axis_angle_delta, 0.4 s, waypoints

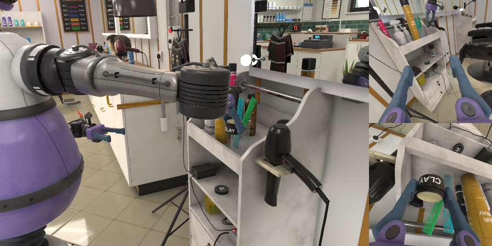R 355 -593 937, 32 -35 -88, 75 66 1, 58. L 454 -81 824, -14 -99 0, -99 14 0, 82. Camera -551 -704 1246, 91 28 -31, 29 -96 -3

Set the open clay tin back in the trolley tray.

right position: -0.1 -3.2 -5.0; rotation: -0.49 -0.03 -0.87 0.8; gripper: 4.8
left position: 0.0 0.1 -0.1; rotation: 0.43 -0.01 0.90 0.4
